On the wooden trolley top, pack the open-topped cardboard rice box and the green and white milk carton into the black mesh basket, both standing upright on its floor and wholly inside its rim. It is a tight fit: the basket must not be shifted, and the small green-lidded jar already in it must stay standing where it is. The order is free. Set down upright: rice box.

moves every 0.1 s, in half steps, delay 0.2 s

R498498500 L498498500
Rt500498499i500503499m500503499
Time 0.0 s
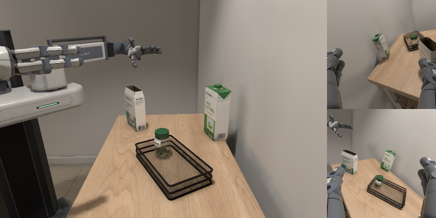C520 R442516373566511575574472439126t500425646i512574647m488574647e386511346 L478534532558513420423541451126t500575645i512426647m488426647e426525561

Rt500490494i500510495m500510495
Rt500481487i500520488m500520488
Rt500477483i500524484m500524484
Rt500482485i500520486m500520486
Rt500490491
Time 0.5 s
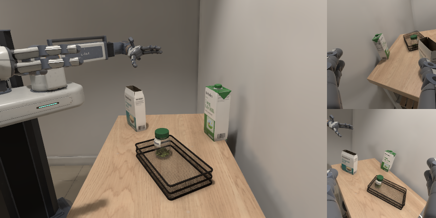C520 R442516373566511575574472439126t500412637i512587640m488587640e386511346 L477534532558513420423541451126t500575645i512426647m488426647e426525561

hold
Ri500501499m500501499
Rt500501500i500499500m500499500
R500502512t500509508i500489506m500489506
R504508533t500512511i500487509m500487509
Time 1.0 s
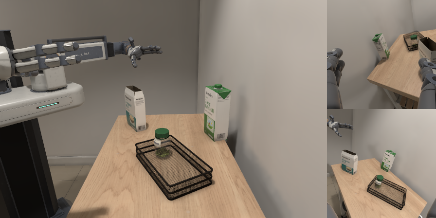C520 R442516373566511575574472439126t500398626i512602629m488602629e386511346 L477534532558513420423541451126t500575645i512426647m488426647e426525561

R507516556499504506500t500512510i500487508m500487508
R512520574496508511500t500508506i500493505m500493505
R514522586495510515500t500510505i500492504m500492504
R515524592494512519500t500503503i500496503m500496503
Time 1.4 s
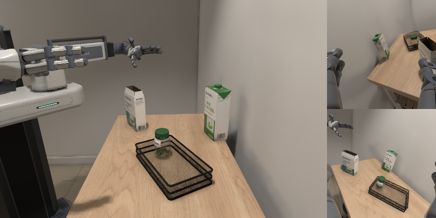C520 R443518379566512574574473438126t500409635i512590637m488590637e386513353 L477534532558513420423541451126t500575645i512426647m488426647e426525561

R517526593492514521500t500507504i500493503m500493503
R517526593492516521500t500519507i500484506m500484506
R516524595492516521500t500504502i500498501m500498501
R516524595494514521500t500494497i500505498m500505498
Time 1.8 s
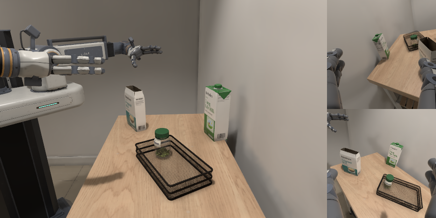C520 R447524399570525567572480433126t500416640i512583641m488583641e385512373 L477534532558513420423541451126t500575645i512426647m488426647e426525561

R517524593494514521500
R517524593492514521500
R514524594492514521500
R514522596494514521500t500499500i500501500m500501500
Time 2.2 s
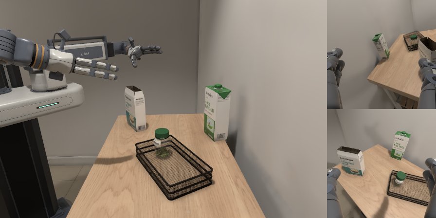C520 R451530419571539558567488426126t500418641i512581642m488581642e386510395 L477534532558513420423541451126t500575645i512426647m488426647e426525561

R512522596494514521500
R512524596494514521500
R508526595494514521500
R506526595494514521500
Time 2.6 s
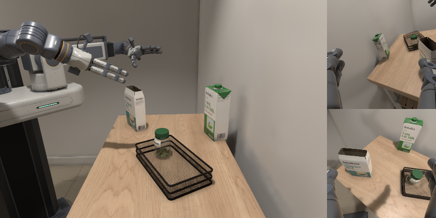C520 R455536440569554548560494420126t500415640i512583641m488583641e389508416 L477534532558513420423541451126t500575645i512426647m488426647e426525561

R504526593494512519500
R503526588495510517500
R504522576496508511500
R502518562
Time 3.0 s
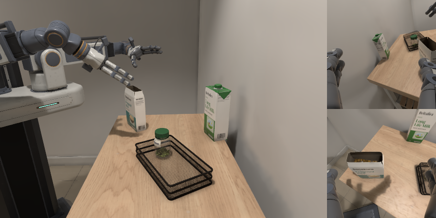C520 R457543460564566538552499415126t500416640i512583641m488583641e393507436 L477534532558513420423541451126t500575645i512426647m488426647e426525561

R501510539500500502500
hold
hold
hold
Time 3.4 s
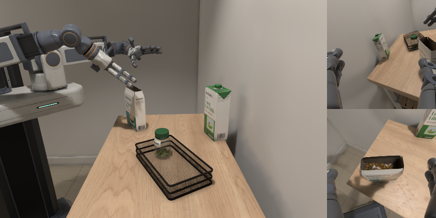C520 R458547474562571534549499413126t500416640i512583641m488583641e396508449 L477534532558513420423541451126t500575645i512426647m488426647e426525561

hold
hold
R496496497
hold
hold
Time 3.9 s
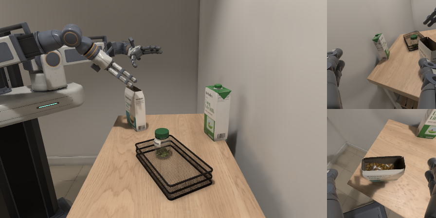C520 R458547474562571535549500413126t500416640i512583641m488583641e396508449 L477534532558513420423541451126t500575645i512426647m488426647e426525561

R500500498t500502501
R506516499t500503502i500498501m500498501
R514534503t500510504i500493503m500493503
R517546505t500503501i500498501m500498501
R518548510t500509504i500493503m500493503
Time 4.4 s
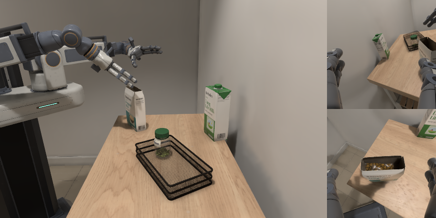C520 R458549474562571535549500413126t500417641i512583641m488583641e396509449 L477534532558513420423541451126t500575645i512426647m488426647e426525561

R517544509t500497499i500501500m500501500
R513538507t500505502i500495502m500495502
R509530504t500494497i500503499m500503499
R506522503t500495498
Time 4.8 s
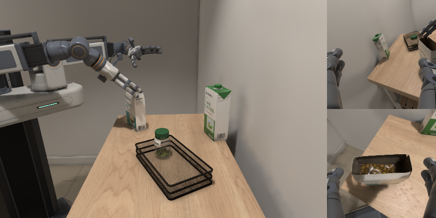C520 R463559476562571535549500413126t500424644i512578644m488578644e400517450 L478534532558513420423541451126t500575645i512426647m488426647e426525561

R502512502
hold
hold
R498496498
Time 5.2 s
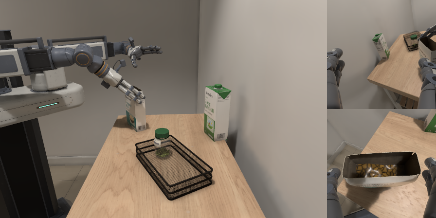C520 R464565477562571535549500413126t500419642i512580643m488580643e402522451 L478534532558513420423541451126t500575645i512426647m488426647e426525561

Rt500508504i500497502m500497502
Rt500515504i500489504m500489504
Rt500513503i500489504m500489504
Rt500507501i500490502m500490502
Rt500499500i500487501m500487501
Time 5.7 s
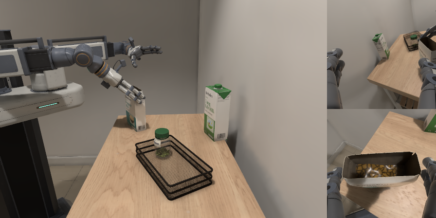C520 R464565477562571535549500413126t500429645i512574646m488574646e402521451 L478534532558513420423541451126t500575645i512426647m488426647e426525561

Rt500499500i500488500m500488500
Rt500505500i500489500m500489500
Rt500510500i500503500m500503500
Rt500505502i500497501m500497501
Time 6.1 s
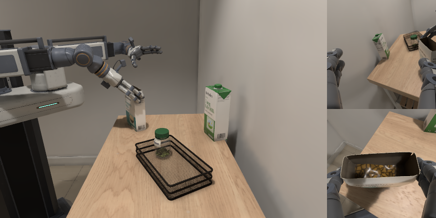C520 R465565476562571535549500413113t500431646i512561647m488561647e402521451 L478534532558513420423541451126t500575645i512426647m488426647e426525561

Rt500514504i500487502m500486502
Rt500524504i500475501m500474501
Rt500529503i500475501m500474501
Rt500531502i500474500m500473500
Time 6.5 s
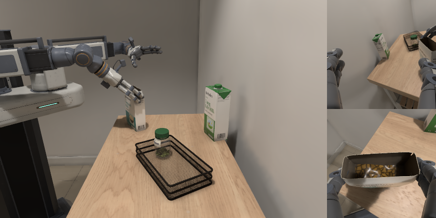C520 R464564477562571535549500413110t500433646i512560647m488561647e402521451 L477534532558513420423541451126t500575645i512426647m488426647e426525561

Rt500532502m500474500
R498494498t500531502
R498482498
R499466494502502500500
R500450480502504500500
R501440464502508500500
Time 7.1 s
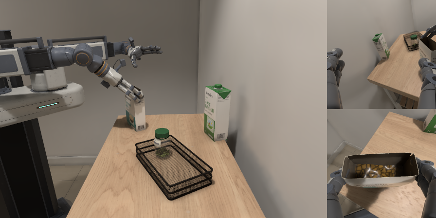C520 R464563477562571534549499413106t500435646i512557647m488559647e402521451 L478534532558513420423541451126t500575645i512426647m488426647e426525561

R504442448500518500500
R506448438500528500500
R506458438500534498500
R506464438500536498500
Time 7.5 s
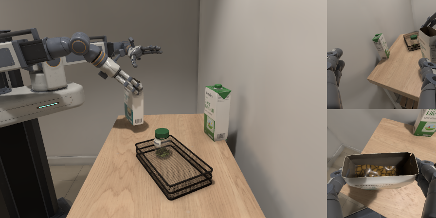C520 R465553470564571530543500410106t500435646i512557647m488559647e402512447 L478534532558513420423541451126t500575645i512426647m488426647e426525561

R508468436500536500500
R508472436500534500500
R510472437500534500500
R512474439500536500500
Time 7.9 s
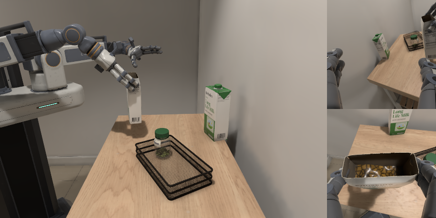C520 R467546456569571513518500402106t500435646i512557647m488559647e400507445 L478534532558513420423541451126t500575645i512426647m488426647e426525561

R516472440500536500500
R518472440500536500500
R522472439500536498500
R526472442500534498500
